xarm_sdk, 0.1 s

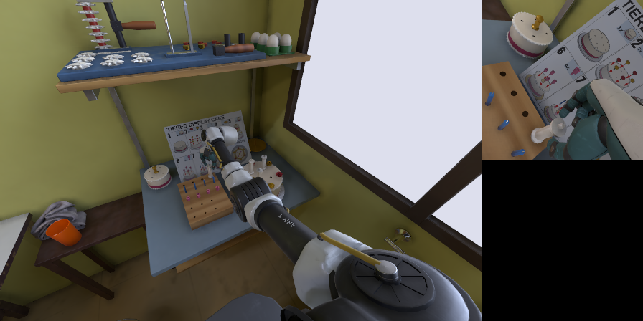R 690 -257 125, 1 1 -100, 91 42 1, 20, tips 15 23 124, 15 72 125, 6 44 74, -10 40 66, -21 40 59. Base. Head -32 40. Camera 66 -49 699, 65 -40 -65, -53 -85 0
arm.set_servo_cartesian([689.7, -256.5, 125.2, 179.6, -0.2, 114.8])
arm.set_gripper_position(177)
arm.move_thumb(15.1, 22.8, 124.2)
arm.move_index(15.2, 72.1, 125.2)
arm.move_middle(6.1, 43.6, 74.2)
arm.move_ring(-9.8, 39.9, 65.9)
arm.move_little(-21.0, 39.5, 59.4)
base.move(0.0, 0.0, 0.0)
head.move(-32.0, 40.1)

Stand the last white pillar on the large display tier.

arm.set_servo_cartesian([690.3, -255.8, 112.0, 179.4, -0.1, 114.8])
arm.set_gripper_position(135)
arm.move_thumb(15.1, 26.8, 124.2)
arm.move_index(15.2, 68.1, 125.2)
arm.move_middle(6.0, 43.7, 74.4)
arm.move_ring(-9.8, 39.9, 65.8)
arm.move_little(-20.8, 39.5, 59.6)
base.move(0.1, 0.0, 0.0)
